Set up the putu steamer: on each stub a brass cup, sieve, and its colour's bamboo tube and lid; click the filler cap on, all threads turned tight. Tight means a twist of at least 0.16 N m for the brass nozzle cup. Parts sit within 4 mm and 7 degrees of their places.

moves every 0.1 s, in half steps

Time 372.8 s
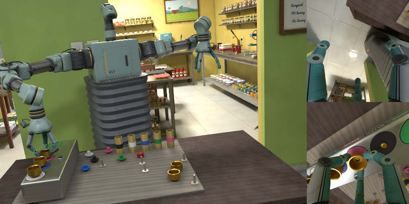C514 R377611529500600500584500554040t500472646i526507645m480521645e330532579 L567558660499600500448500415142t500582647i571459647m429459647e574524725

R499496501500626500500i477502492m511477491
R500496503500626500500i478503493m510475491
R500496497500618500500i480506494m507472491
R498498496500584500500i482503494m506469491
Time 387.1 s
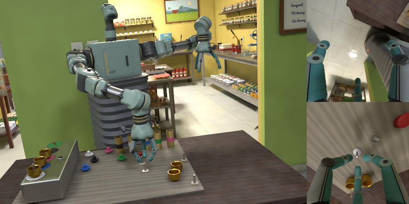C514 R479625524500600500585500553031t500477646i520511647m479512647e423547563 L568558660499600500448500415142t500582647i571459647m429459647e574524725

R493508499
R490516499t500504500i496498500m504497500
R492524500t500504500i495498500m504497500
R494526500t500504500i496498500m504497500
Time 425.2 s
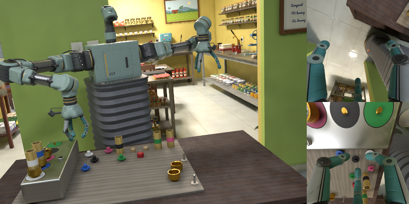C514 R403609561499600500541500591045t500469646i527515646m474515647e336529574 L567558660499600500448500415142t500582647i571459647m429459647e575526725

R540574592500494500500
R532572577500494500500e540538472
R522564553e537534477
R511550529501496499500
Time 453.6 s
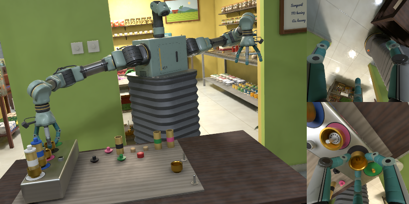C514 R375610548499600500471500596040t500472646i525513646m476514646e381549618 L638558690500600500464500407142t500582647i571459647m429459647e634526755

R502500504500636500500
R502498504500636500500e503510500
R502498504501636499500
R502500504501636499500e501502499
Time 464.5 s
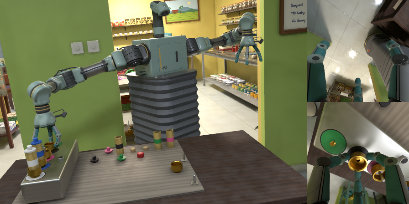C514 R375611549500600500526500403048t500468646i528516646m472516647e382551618 L638558690500600500464500407142t500582647i571459647m429459647e634526755

R500498503500366500500m499501500
R499496501499366499500t500499500m498501500
R499496501499366499500e496472499
R500496503500366500500t500499500i501501500m499500500
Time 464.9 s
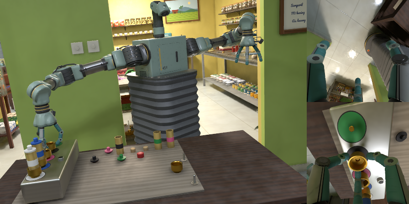C514 R375611549501600500588500453050t500467646i528516646m471517647e381546618 L638558690500600500464500407142t500582647i571459647m429459647e634526755

R500498503499366501500e497478497
R500498503499366501500t500499501
R500498503500366500500e498480496
R500496503500366500500
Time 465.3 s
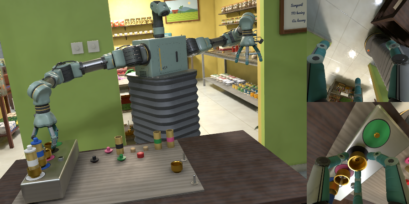C514 R375611549500600501594500533051t500466647i529517646m471517647e380541618 L638558690500600500464500407142t500582647i571459647m429459647e634526755

R499496501500366500500
R499496501500366500500e500480497
R500496500500366500500
R500498503500366500500
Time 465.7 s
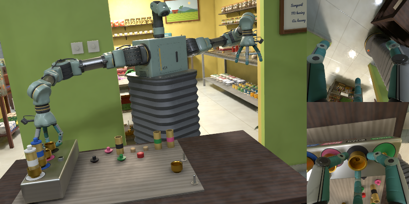C514 R375611549500600501549500587051t500466647i529517646m471517647e380538617 L638558690500600500464500407142t500582647i571459647m429459647e634526755

R500498503500366500500e500484500
R500498503500366500500
R500496503499366499500
R500496503499366499500e500486500
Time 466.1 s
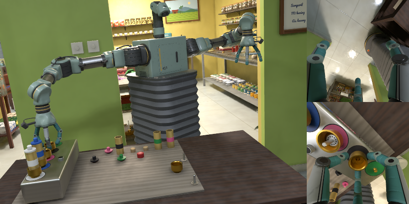C514 R375611549500600500460500592051t500466647i529517646m471517647e380534616 L638558690500600500464500407142t500582647i571459647m429459647e634526755

R500496503500366500500
R499498501500366500500e503490497
R499498501500366500500
R499498501500366500500
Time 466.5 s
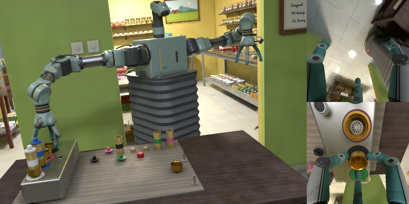C514 R375611548500600500406500534051t500466647i529517646m471517647e380532616 L638558690500600500464500407142t500582647i571459647m429459647e634526755

R500498503500366500500e500490497
R500496503500366500500
R500496503499366499500
R500496503500366500500e501492496
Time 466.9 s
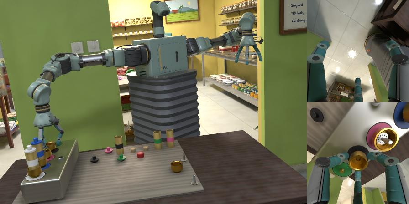C514 R375611549500600500411500454051t500466647i529517646m471517647e381530615 L638558690500600500464500407142t500582647i571459647m429459647e634526755

R501498501500372500500
R501498501500410500500
hold
R499496501500486500500
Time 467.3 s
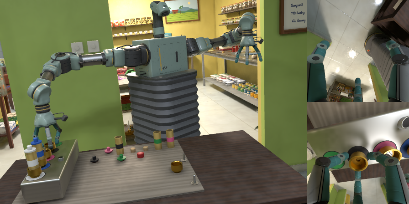C514 R375611549500600500444500417051t500466647i529517646m471517647e381528615 L638558690500600500464500407142t500582647i571459647m429459647e634526755

hold
hold
R500498503500504500500t500505500i497498501m504498500
R500498503500514500500t500506500
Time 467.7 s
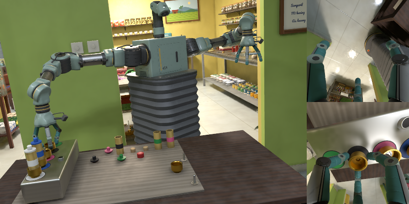C514 R375611549500600500443500418048t500469647i528516647m472516647e381528615 L638558690500600500464500407142t500582647i571459647m429459647e634526755

R500498503500552500500t500506499i496498500m504497500
R500498503500592500500t500502499i498499499m501499499e497512506
R500498503500620500500t500507498i491495497m509495497
R499498501500630500500t500513495i484491493m516490493
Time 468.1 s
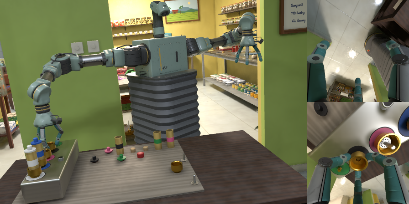C514 R375611549500600500409500459042t500472646i526515646m475515646e381530615 L638558690500600500464500407142t500582647i571459647m429459647e634526755

R499498501500632500500t500517494i479488491m521488491e497510503
R499496501499632501500i480489491
R500496503499634501500i480490491m519489491e500516506
R500496503500634500500t500515494
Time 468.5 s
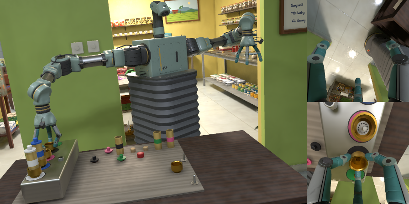C514 R375611548500600500408500538040t500473646i525514646m476515646e381531616 L638558690500600500464500407142t500582647i571459647m429459647e634526755

R500496503500634500500i481491492m518489492
R499496504500634500500e500514503
R499496504500632500500
R499496504500634500500t500514494i482491492m517490492e499520507
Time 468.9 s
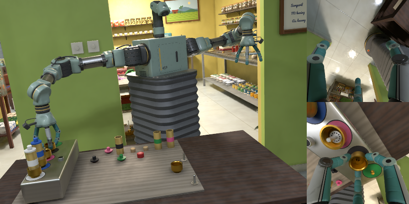C514 R375611548500600500464500593040t500473646i525514646m476514646e380534616 L638558690500600500464500407142t500582647i571459647m429459647e634526755

R499498504500634500500t500514495
R500496506500634500500
R502496504500632500500t500515494m518489492e500518506
R502498504500632500500
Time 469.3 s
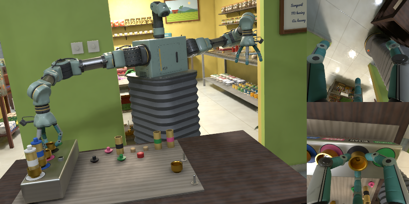C514 R375611548500600500543500590040t500473646i525514646m475514646e380537617 L638558690500600500464500407142t500582647i571459647m429459647e634526755

R502496504501634499500
R502496504501634499500e501518501
R502496504501634499500
R502496504500634500500e501526501
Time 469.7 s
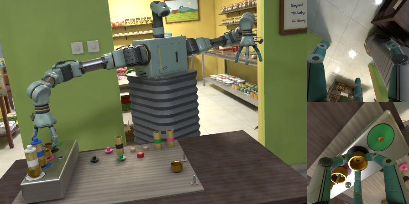C514 R374611548500600500595500530040t500473646i525514646m475514646e380540618 L638558690500600500464500407142t500582647i571459647m429459647e634526755

R502496504500632500500
R502498504500632500500e503528503
R502498504501632499500
R503496503501634499500e506532500
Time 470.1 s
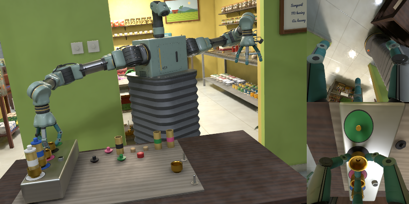C514 R374611548500600500588500452040t500473646i525514646m475514646e381545618 L638558690500600500464500407142t500582647i571459647m429459647e634526755

R503496503501634499500
R503498503500634500500
R503498503500632500500i482490492m519490491e506528500
R501496501500632500500
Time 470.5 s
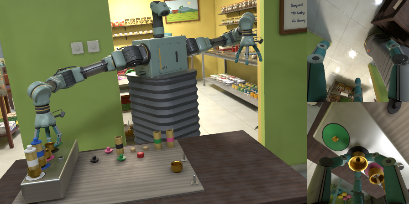C514 R375611549500600500525500403040t500473646i524514646m475514646e382550619 L638558690500600500464500407142t500582647i571459647m429459647e634526755

R501496501500634500500
R501496501500626500500e508532500
R501496501499588499500
R501496501499544499500
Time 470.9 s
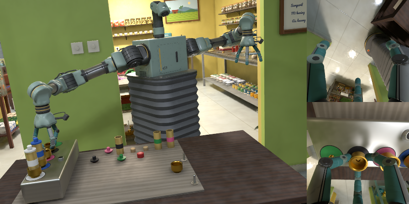C514 R375611549500600500460500409040t500473646i525514646m475514646e383555618 L638558690500600500464500407142t500582647i571459647m429459647e634526755

Rm520489491
hold
hold
R501496501500496500500t500511496i486492495m515492494
R501496501500488500500t500504499i495497499m505497499
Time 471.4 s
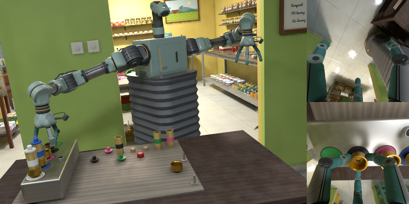C514 R375611549500600500458500409040t500473646i525514646m475514646e383555618 L638558690500600500464500407142t500582647i571459647m429459647e634526755

R500496503500452500500t500499500i501500500m499500500
R500498503500416500500t500498500i502501500m499501500
R500498503500388500500t500497500i503501500m498502500e494476503
R499498501499380499500t500497500i503501500
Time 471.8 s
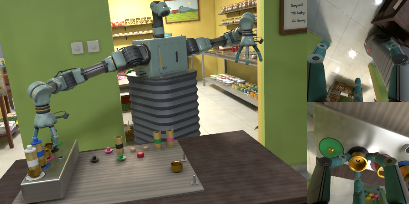C514 R375611549500600500498500400045t500470646i526516646m472515647e382552618 L638558690500600500464500407142t500582647i571459647m429459647e634526755

R499496501499378499500m499502500
R499496501500378500500t500498500i501500500e496474499
R500496503499378501500i501500500
R500498503500378500500t500498500
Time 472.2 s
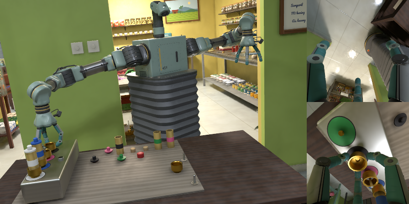C514 R375611548500600500567500425050t500467647i528516646m471517647e381547618 L638558690500600500464500407142t500582647i571459647m429459647e634526755

R500498503500378500500i501501500
R500498503500378500500e498480496
R499496501500378500500
R499496501500378500500
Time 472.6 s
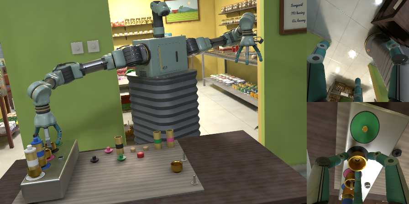C514 R375611549500600501600500491051t500466647i529517646m471517647e381543618 L638558690500600500464500407142t500582647i571459647m429459647e634526755

R499498501500378500500e500480494
R500498503499378499500
R501498501499378499500
R500496503500378500500e500482494
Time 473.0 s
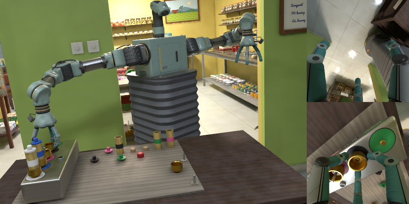C514 R375611548500600501585499553051t500466647i529517646m471517647e380539617 L638558690500600500464500407142t500582647i571459647m429459647e634525755

R500496503500376500500
R500496503500384500500
R500498503499418499500
hold
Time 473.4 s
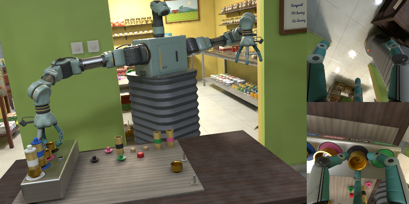C514 R375611548500600501523499597051t500466647i529517646m471517647e380536616 L638558690500600500464500407142t500582647i571459647m429459647e634525755

hold
hold
hold
R499496501499504501500t500504500i497498500m504498500e499508501
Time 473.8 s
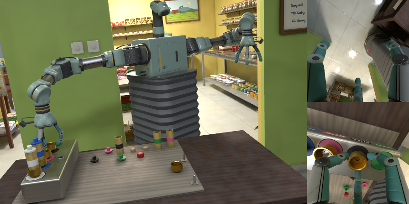C514 R375611549500600500518500598051t500466647i529517646m471517647e380535616 L638558690500600500464500407142t500582647i571459647m429459647e634525755

R500496503500512500500t500505500i496498500m504497500
R500498503500548500500t500505500i496498500m504497500
R501496501500586500500t500501500i496498500m503498500e501512499
R500498503500614500500t500504498i495497498m505497498
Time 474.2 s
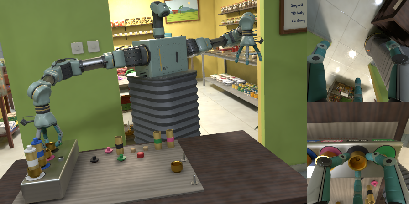C514 R375611548500600500549500587044t500469647i526515647m475515647e380537617 L638558690500600500464500407142t500582647i571459647m429459647e634526755

R500498503500622500500t500511496i487493495m513492494e501520501
R500498503500624500500t500517494i480489491m520488490
R500496503500624500500
R500496503500626500500m518488491e501524501
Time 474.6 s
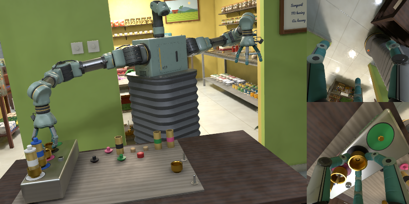C514 R375612548500600500595500530040t500471646i526513646m478515646e380540618 L638558690500600500464500407142t500582647i571459647m429459647e634525755

R499496504500626500500
R499496504501628499500i479493491m515486491
R500496503500626500500i477497491m513481491e503524500
R500496503500628500500i478500492m510476491
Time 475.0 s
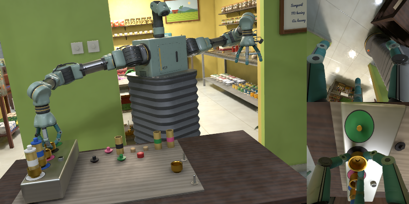C514 R375612549500600500590500456039t500472646i525507645m482522645e381544618 L638558690500600500464500407142t500582647i571459647m429459647e634526755

R500498503500628500500i478502492m509474491
R497498500500628500500t500515494i479505494m508471491e506528500
R496498502500620500500i482503494m506470491
R492498500499586501500i487502496
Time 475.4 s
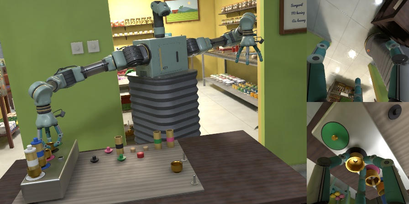C514 R376612548500600500538500407036t500468647i516514643m489524644e382549618 L639559690500600500464500407142t500582647i571459647m429459647e634526755

Rt500517494i494498498m500471494
R486498506499518501500i496498499m497472495
Rt500517494i499497499m495473495
Rt501516494i499497499m494474496
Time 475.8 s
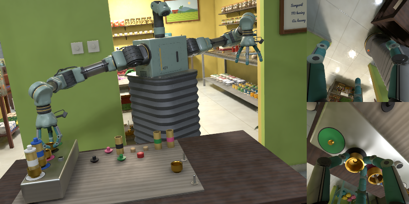C514 R377612548501600500527500404036t500469647i516514643m491524643e382550618 L638559690500600500464500407142t500582647i571459647m429459647e634526755

Rt500511496i500498500m496481498
R486496506499506501500t500504499i499499500m500496500
R486494506499508501500t500499500i500501500m499500500
R489478506499502501500t500497500i501501500m497500500
R496464504500490500500t500496500i500500499m497499500
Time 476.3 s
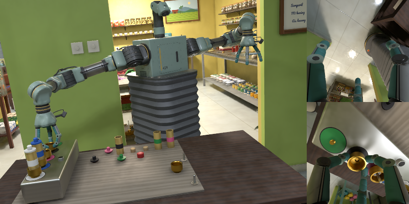C514 R375611548500600500524500403044t500468647i521518645m489528644e381550619 L638558690500600500464500407142t500582647i571459647m429459647e634526755

R518450498500466500500t500495500i499499499m496499500
R546448491500442500500t500489500i511502500m480501502e498470487
R581460483500422500500t500491500i515504501m479501502e503476476
R608476478500410500500t500495500i514504502m482499502e507480469
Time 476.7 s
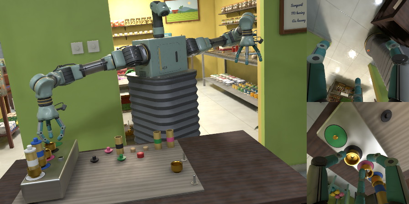C514 R381603547501600500551500414060t500458647i528519645m474527645e381545617 L638558690500600500464500407142t500582647i571459647m429459647e634526755

R624492473500404500500i508502501m489496501e513480457
R628502474500402500500i504501501m494496501e517480450
R628508474500402500500e523484440
R628510474500402500500
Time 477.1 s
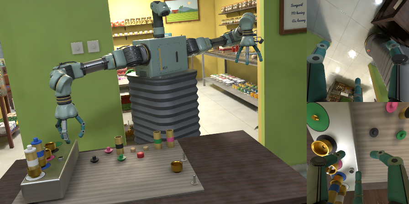C514 R404603542500600500590500457069t500457647i536522647m464522647e384542609 L638558690500600500464500407142t500582647i571459647m429459647e634526755

R626512473499404499500i501500500m499499500
R626512473499404499500
R628514474499404499500
R628514474501402499500
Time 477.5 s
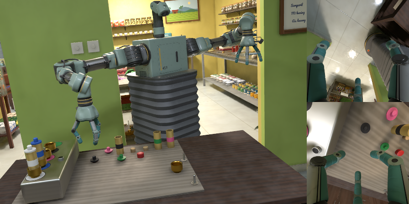C514 R427606536500600500599500516070t500457647i537522647m463522647e390537596 L638558690500600500464500407142t500582647i571459647m429459647e634526755

R628514474501402499500
R626512473500404500500
R626512473499404499500
R626512473499404499500e590472418
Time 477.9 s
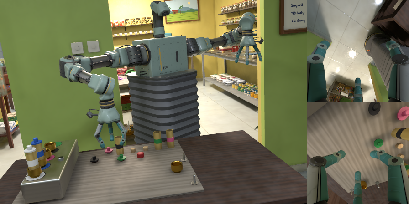C514 R449609531499600501572500569070t500457647i537522647m463522647e403532580 L638558690500600500464500407142t500582647i571459647m429459647e634526755

R628512474500402497500e599472420
R628512474499402499500
R626514473499404499500
R626514473499404499500
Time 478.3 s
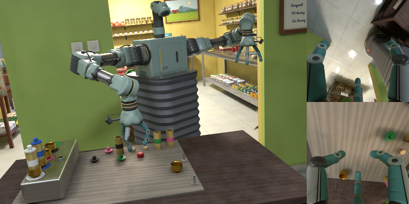C514 R470611527500600500527500596070t500457647i537522647m463522647e420527567 L638559690500600500464500407142t500582647i571459647m429459647e634526755

R626516473500404500500
R625518474500402500500
R624524473499402499500
R618528476499402499500
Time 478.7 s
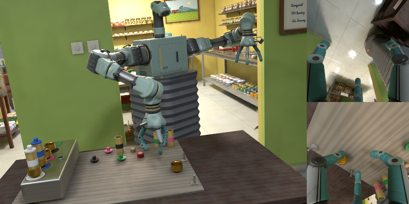C514 R495615521499600501462499592070t500457647i537522647m463522647e442528558 L638558690500600500464500407142t500582647i571459647m429459647e634526755

R601536479499402499500
R577540484500406500500
R546540491499424499500
R521534495499446499500
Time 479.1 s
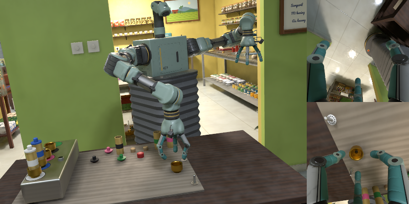C514 R511622518499600500418499558070t500457647i537521647m463522647e459532554 L638559690500600500464500407142t500582647i571459647m429459647e634526755

R506520500500472497500
hold
R499500501
hold
